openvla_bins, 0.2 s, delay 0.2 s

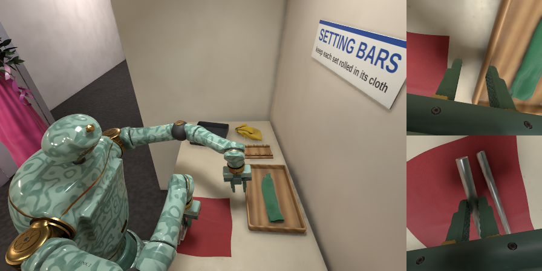R -63 336 773, 5 82 57, -97 -11 23, 14. L 156 232 874, 18 81 55, 98 -9 -19, 35. Base. Camera 786, -5 -82 -57

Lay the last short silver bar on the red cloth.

129 135 150 128 122 122 21 128 128 128 128 128 128 81 128 128 128
